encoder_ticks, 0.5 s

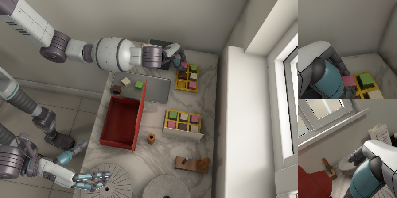R joints -3 15 -12 131 9 -43 68, 544 -71 971, 47 73 -50, 87 -48 11, 119, tips 21 -14 152, 30 130 154, 6 130 155. L joints 21 12 8 94 -30 -79 106, 680 523 832, 56 13 -82, 23 -97 0, 15, tips 22 -33 153, 23 -83 155, 9 -54 83. Torso joints 553. Base. Camera 749 -189 1792, -14 44 -89, 92 38 5
2011,2216,1912,3536,2155,1560,2825,119,21,-14,152,30,130,154,6,130,155,2286,2182,2143,3120,1702,1153,3252,15,22,-33,153,23,-83,155,9,-54,83,553,0,0,2048

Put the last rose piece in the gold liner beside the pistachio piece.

2010,2216,1912,3536,2156,1561,2825,119,21,-14,152,30,130,154,6,130,155,2288,2192,2139,3148,1712,1124,3239,22,23,-28,153,23,-88,155,9,-54,83,553,0,0,2048
